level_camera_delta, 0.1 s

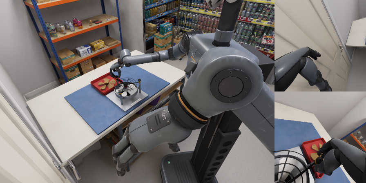R -215 781 1119, 2 100 0, -96 2 29, 31, tips 17 23 124, 26 71 125, 6 70 124, -13 40 67. L 7 331 187, 0 100 0, 99 0 12, 96, tips 17 13 122, 29 -106 123, 6 -107 125, -18 -107 121. Base. Camera 946, -3 65 76, 100 5 0

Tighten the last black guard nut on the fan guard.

R499499500499451501499t500500500i500500500m500501500r500500500 L500500500500500500500 B500500500
